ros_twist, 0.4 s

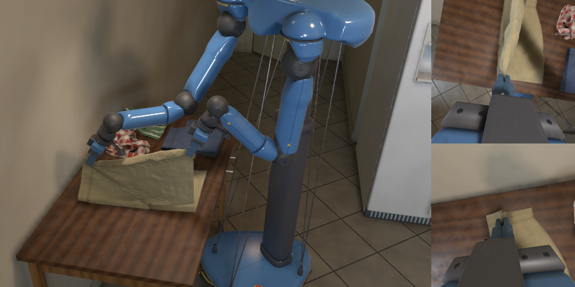R 693 -245 956, 39 -31 -87, -62 -78 0, 5. L 389 39 1079, 33 -27 -90, -63 -78 0, 3. Base. Camera 1029 1334 2041, -42 -73 -54, -87 48 3

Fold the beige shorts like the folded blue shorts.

right_twist: {linear: {x: 0.055, y: 0.081, z: 0.000}, angular: {x: 0.00, y: 0.01, z: 0.05}}
right_gripper: {position: 0.004}
left_twist: {linear: {x: 0.040, y: 0.068, z: -0.001}, angular: {x: -0.01, y: 0.01, z: 0.05}}
left_gripper: {position: 0.004}
cmd_vel: {linear: {x: -0.043, y: -0.047}, angular: {z: -0.051}}
